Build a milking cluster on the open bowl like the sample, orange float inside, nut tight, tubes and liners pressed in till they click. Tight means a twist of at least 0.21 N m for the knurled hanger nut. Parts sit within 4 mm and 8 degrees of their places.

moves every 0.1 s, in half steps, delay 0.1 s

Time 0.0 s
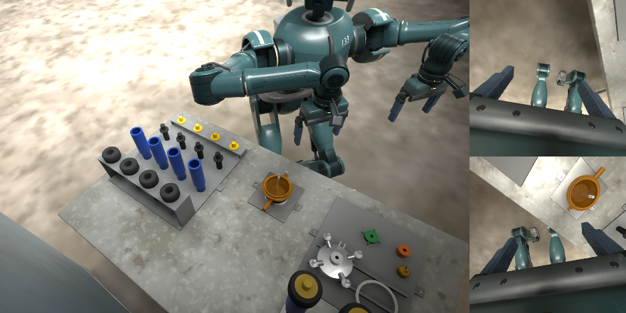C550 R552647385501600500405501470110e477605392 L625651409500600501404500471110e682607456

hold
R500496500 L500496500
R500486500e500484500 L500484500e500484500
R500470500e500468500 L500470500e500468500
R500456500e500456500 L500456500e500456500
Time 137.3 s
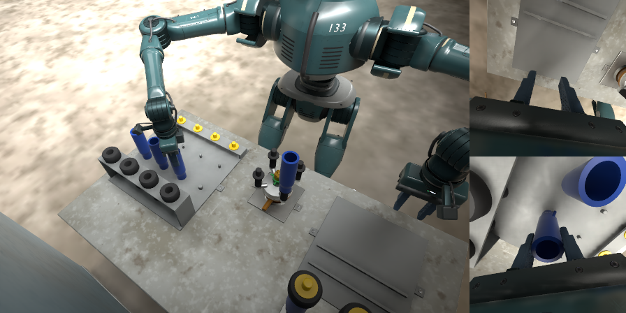C550 R442675390500600500478500598041e429603463 L595651327500600500413500550040e659595366

R542428490500490500500
R570436486500484500500
R587446484500480500500e509476460
R597452481500478500500e511474453 Le498500499
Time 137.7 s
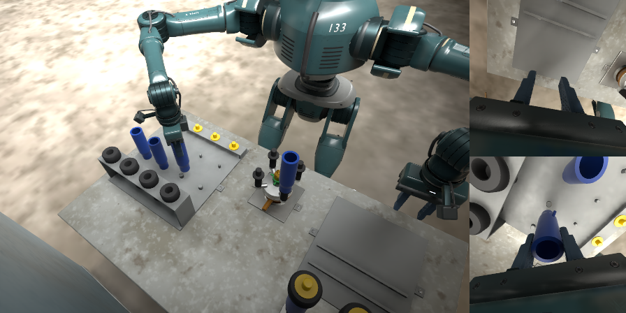C550 R450661389500600500472500596041e430599461 L595651327500600500413500550040e659595366

R600452480501478498500e516474446
R599456482501478498500e519482445
R600452480500478500500e522476442
R600454480500478500500e529474436
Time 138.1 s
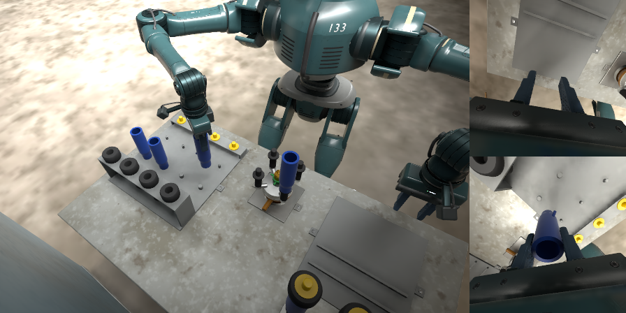C550 R471652385500600500457500590041e433594451 L595651327500600500413500550040e659596366

R600454480500476500500e533474436
R600454480500478500500e541474432
R599456482500478500500e545474433
R600456480499478497500e550472436
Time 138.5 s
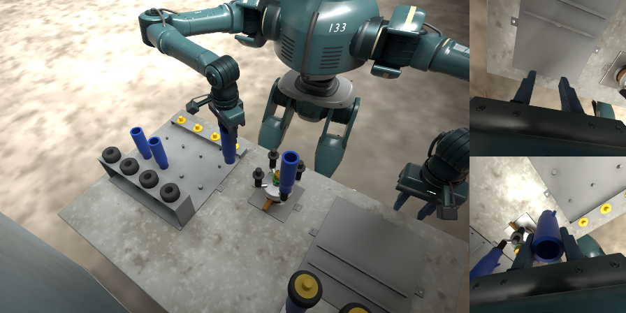C550 R491642382499600500443499582041e440588437 L595651327500600500413500550040e659596366

R600458480499476497500
R601460481500476500500
R603460481500476500500
R604466480500478500500
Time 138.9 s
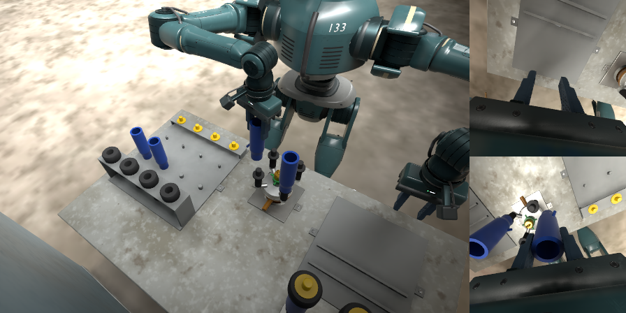C550 R512634378500600500430500572041e452583423 L595651327500600500413500550040e659596366

R602472479500478500500
R597484481499478497500
R585496485499480497500
R557516490498488499500
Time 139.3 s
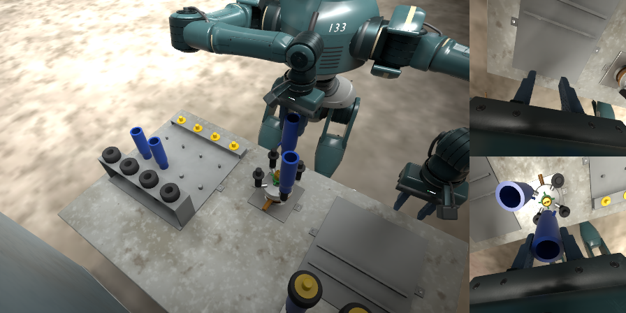C550 R534628375500600500419499559041e468579412 L595651327500600500413500550040e659596366

R533526493500492500500
R511522498
hold
hold
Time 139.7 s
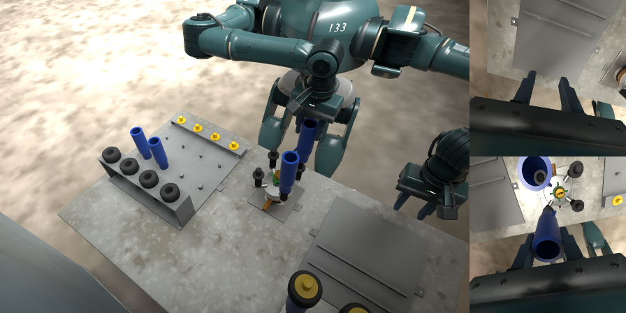C550 R542632373500600500416500554041e475581408 L595651327500600500413500550040e659596366

hold
R499510502
R499520504499500497500
R497522503
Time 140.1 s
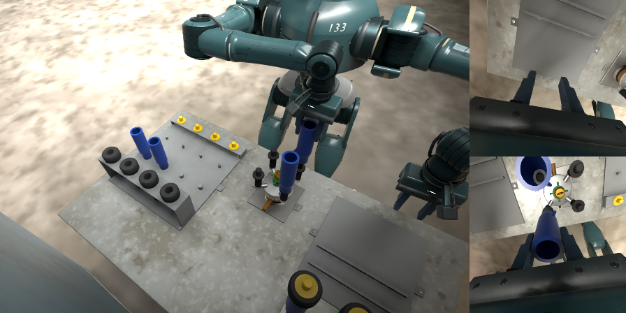C550 R542633374500600500416500554041e475582408 L595651327500600500413500550040e659596366

R497516501
R500516500
R502516501
R500518500
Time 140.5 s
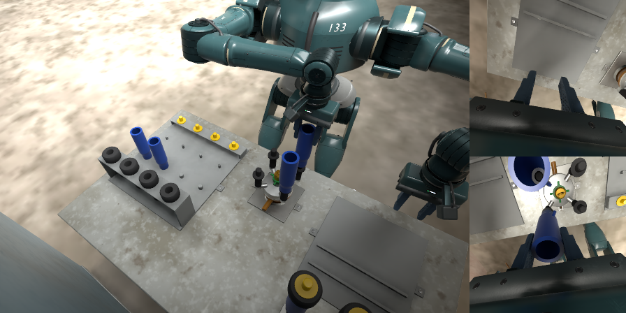C550 R542637374501600500416501554041e473584408 L595651327500600500413500550040e659596366

R500518500
R500520500
R500518500
R500510500
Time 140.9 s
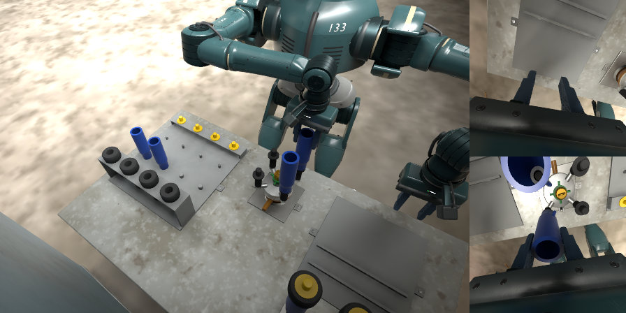C550 R542641374501600500416501554041e473586407 L595651327500600500413500550040e659596366

hold
R500500500
hold
R500500500500500500512
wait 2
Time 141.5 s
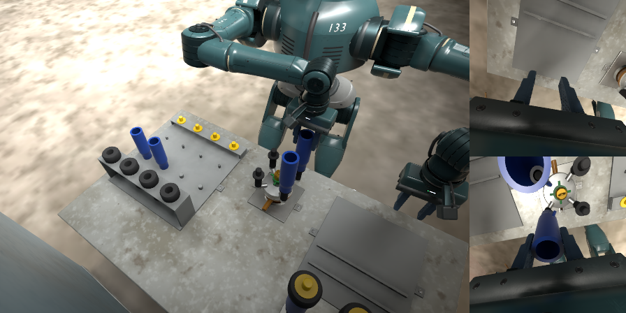C550 R542642374501600500416501554044e473587407 L595651327500600500413500550040e659596366

hold
hold
hold
R500474500e500478504
R500446500
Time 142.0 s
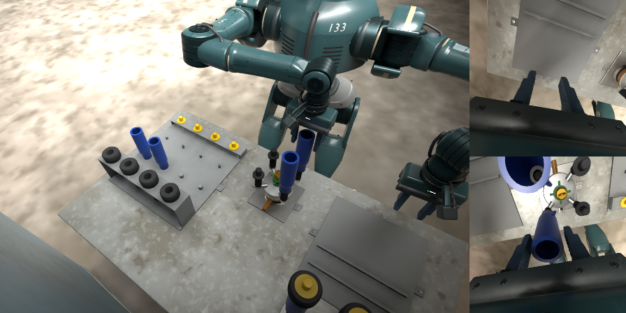C550 R542642374501600500416501554053e473587407 L595651327500600500413500550040e659596366

R497428501
R490432503
R467450507
R441474514
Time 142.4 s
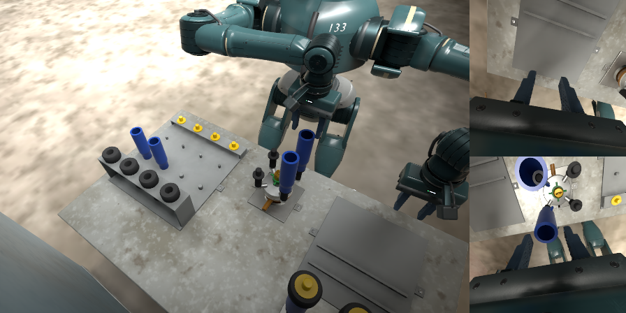C550 R540628374501600500416501554053e473580409 L595651327500600500413500550040e659596366

R417498522
R400516526500500500503
R395526529
R393530528
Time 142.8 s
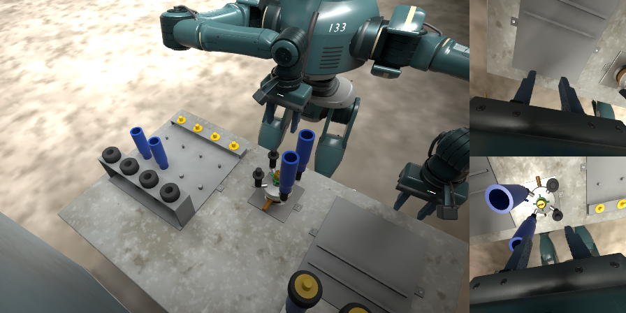C550 R522628378501600499416501554056e460580417 L595651327500600500413500550040e659596366

R395530529
R393532528
R393532528e444520575
R395532529501500503503
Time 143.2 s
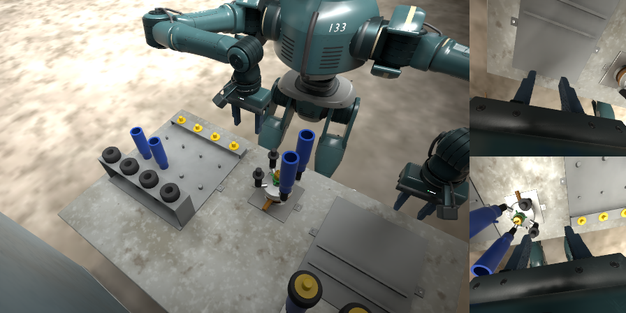C550 R500635384501600499416502554056e444586431 L595651327500600500413500550040e659596366

R395530529
R395530529502500501500
R393530528
R393530528
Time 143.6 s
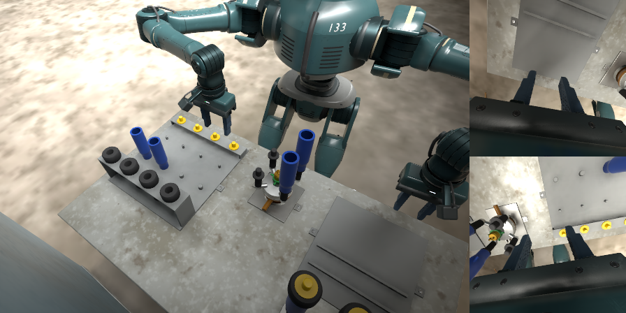C550 R478641389501600500416501553059e434591448 L595651327500600500413500550040e659596366

R393530528
R393530528501500503503e485514567
R393530528e490508560
R395530529
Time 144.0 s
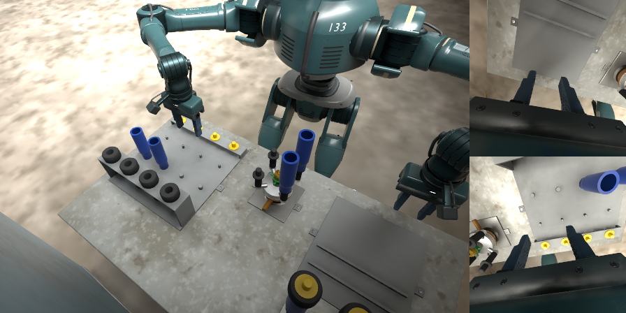C550 R456647395500600500415500553062e429595464 L595651327500600500413500550040e659595366

R398530527
R398532527
R407534525
R419540523
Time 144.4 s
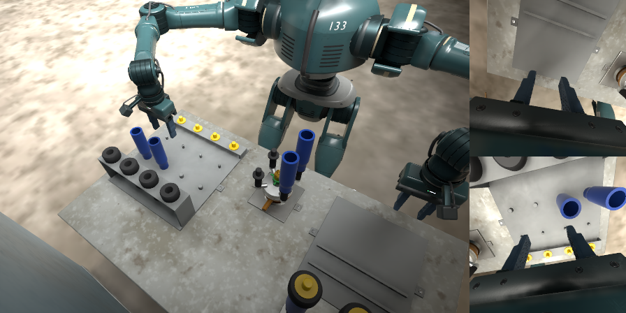C550 R434654400500600500416500554062e428598474 L595651327500600500413500550040e659595366

R443542515
R464542510
R484528503
hold
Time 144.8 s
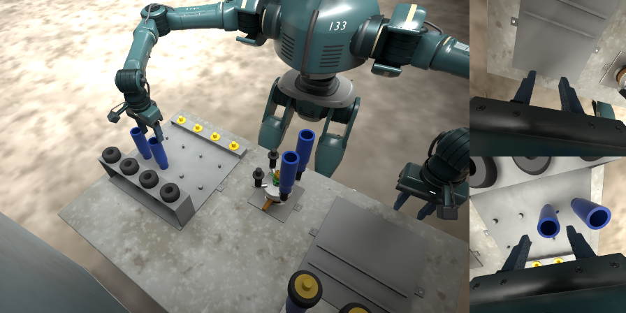C550 R423662403500600500416500554062e428600478 L595651327500600500413500550040e659595366

R501500498
hold
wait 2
R500518500
R500536500501500498494
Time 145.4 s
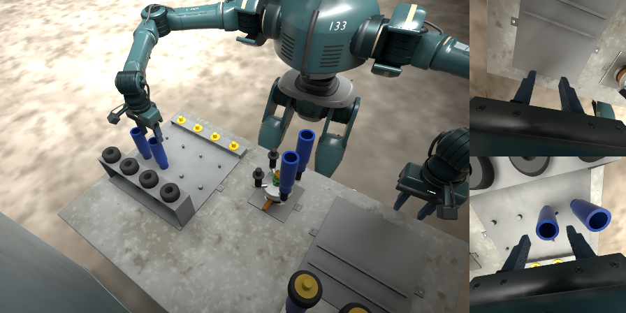C550 R423663403500600500416500554062e428601478 L595651327500600500413500550040e659595366

R500548500
R501546498500500500493
R500544500
R499540502
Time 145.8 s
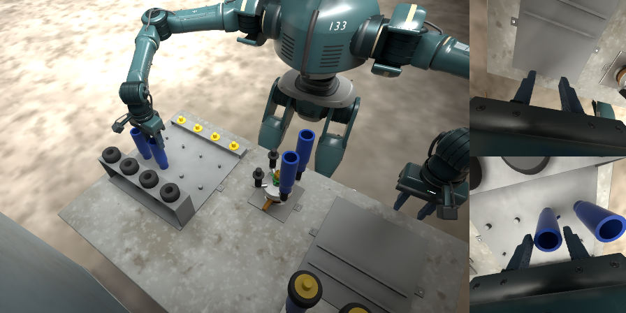C550 R423672402500600500416500553052e428603477 L595651327500600500413500550040e659595366

R500526500
hold
hold
R500498500500500500485
hold
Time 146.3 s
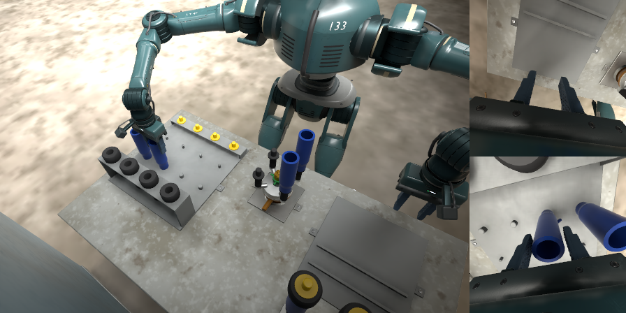C550 R423677402500600500416500554052e428605476 L595651327500600500413500550040e659595366

hold
hold
hold
hold
R500476500500502500500
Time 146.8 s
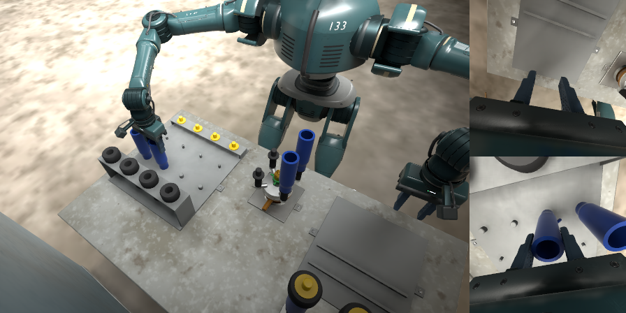C550 R423677402500600500416500554043e428605476 L595651327500600500413500550040e659595366

R505450498500504500500
R518438492500514500500
R533442487500524500500e498478495
R543450482499534502500
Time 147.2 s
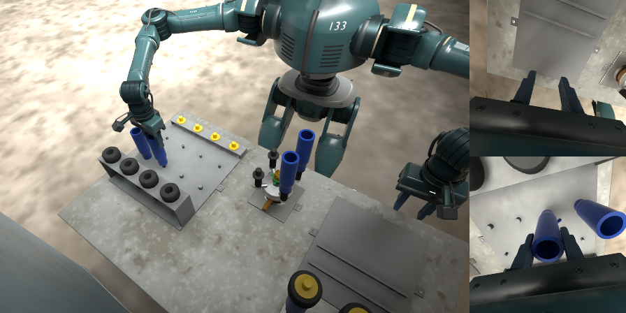C550 R425669402500600500418500557043e428603477 L595651327500600500413500550040e659595366

R548458480499538502500
R552466477500540500500
R552472477500540500500
R552476477500540500500
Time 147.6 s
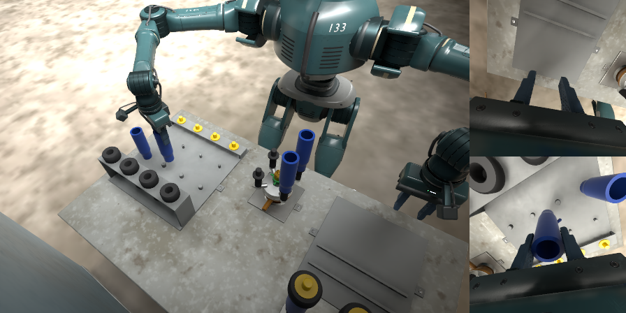C550 R434660398500600500436500576043e428600473 L595651327500600500413500550040e659596366

R552476477498540499500
R553476478498540499500
R551476479500542500500
R551476479500540500500
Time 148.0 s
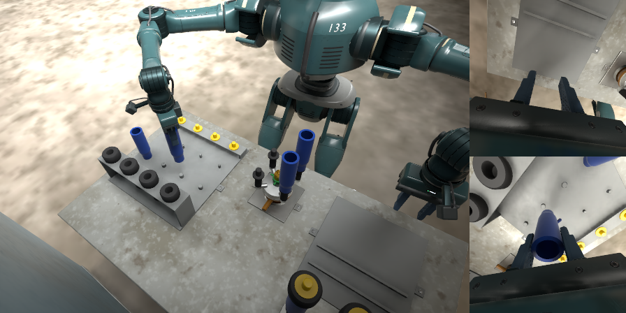C550 R445655394500600499460501592043e429599468 L595651327500600500413500550040e659596366

R552476477500540500500e506482468
R553476478498540499500e508486462
R553476478500542500500e509490460
R551476479500542500500e510486463
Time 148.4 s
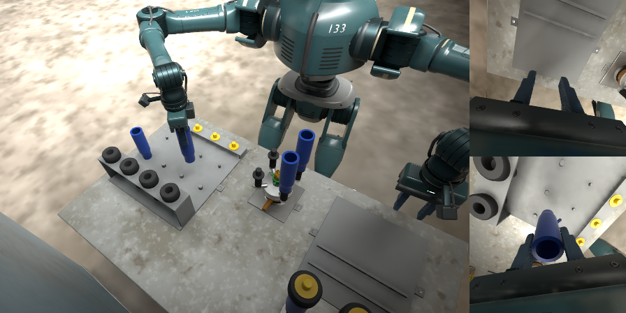C550 R456650389500600499488501599043e430596460 L595651327500600500413500550040e659596366

R551478479500542500500
R552476477498540499500
R552474477498540499500
R551476479500540500500
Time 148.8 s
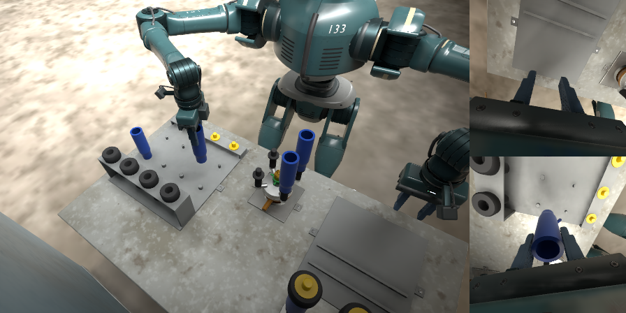C550 R467645385500600499517501598043e432593452 L595651327500600500413500550040e659596366

R552476477500542500500
R552476477500542500500
R553476478498542499500
R553476479498540499500
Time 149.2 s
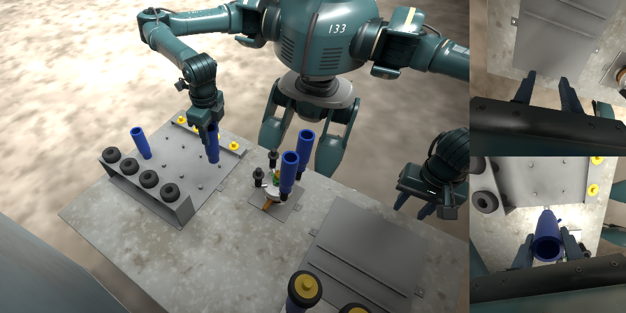C550 R478640380500600499546501589043e436590444 L595651327500600500413500550040e659596366

R553476478500540500500
R552476477500540500500
R552476477500540500500
R551476479498540499500
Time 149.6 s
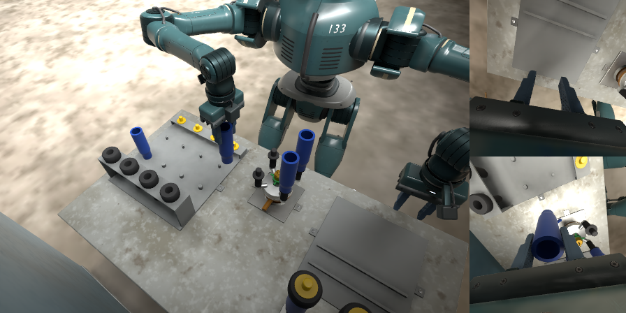C550 R489635376500600499569501572043e442587435 L595651327500600500413500550040e659596366

R551476479498540499500
R552478477498542499500
R552480477501542498500
R551486479501540498500
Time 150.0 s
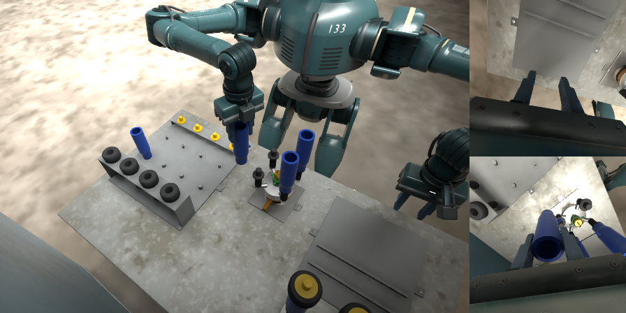C550 R500631372500600499587501549043e448583428 L595651327500600500413500550040e659596366

R548494482500536500500
R537510486500528500500
R523520490498518499500e515498484
R510516495498508499500
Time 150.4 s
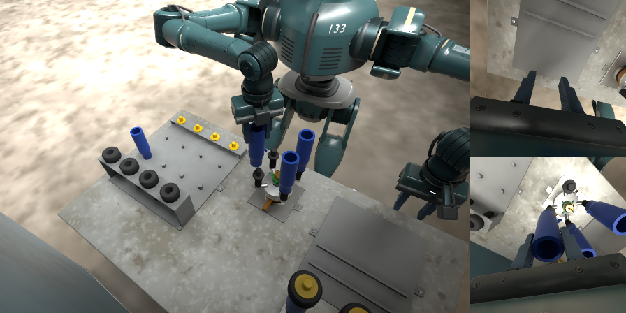C550 R509629368500600499597500525043e455581421 L595651327500600500413500550040e659596366

R503506499
hold
hold
R498510499
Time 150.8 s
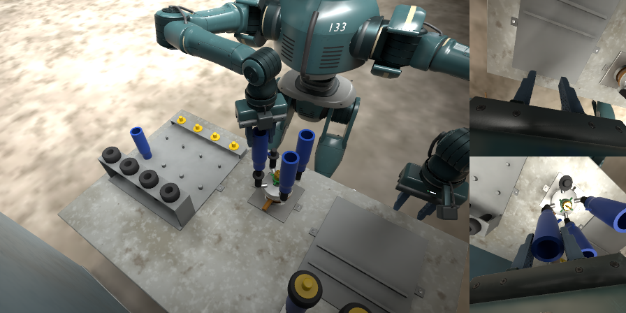C550 R511632367501600498598500522043e456581420 L595651327500600500413500550040e659595366

R498520499500502500500
R498522499
R498516499
R500514500
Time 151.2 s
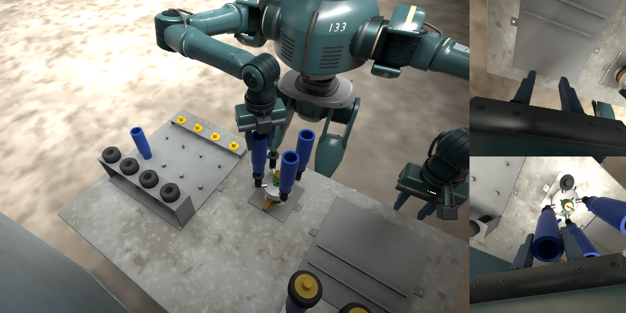C550 R510635367501600498598500521043e455583420 L595651327500600500413500550040e659595366

R500516500
R500518500
R500520500
R500518500
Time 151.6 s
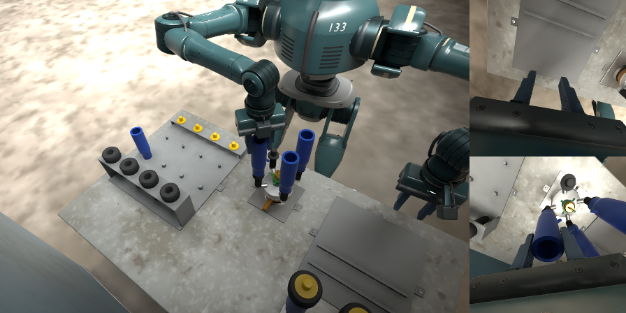C550 R510639367501600498598500521043e455584420 L595651327500600500413500550040e659595366

R500516500
R500510500
hold
hold
